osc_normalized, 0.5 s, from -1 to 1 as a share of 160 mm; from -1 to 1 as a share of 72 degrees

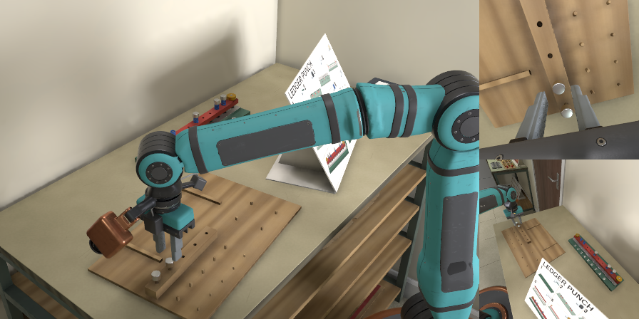R 513 425 85, 0 0 -100, -100 -7 0, 32. Base. Camera -143 1001 878, 53 -65 -55, -78 -63 0

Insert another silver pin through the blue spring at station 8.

[0.004, -0.004, -0.152, 0.000, 0.000, 0.000, 0.41, 0.000, 0.000, 0.000]
